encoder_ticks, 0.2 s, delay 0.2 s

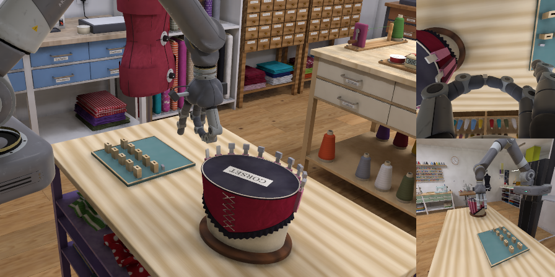R joints 15 34 16 103 -30 52 -78, 604 -43 972, 0 -5 -100, 28 96 -5, 2, tips 0 -14 157, 30 96 176, 0 11 159, -30 94 176. Torso joints 820. Base. Camera -201 -898 1520, 63 65 -42, 73 -68 4
2223,2440,2225,3221,1704,2640,1163,2,0,-14,157,30,96,176,0,11,159,-30,94,176,820,0,0,2048

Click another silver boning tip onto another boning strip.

2295,2386,2212,3239,1708,2680,1084,0,0,-6,151,30,96,176,0,-5,150,-30,94,176,820,0,0,2048
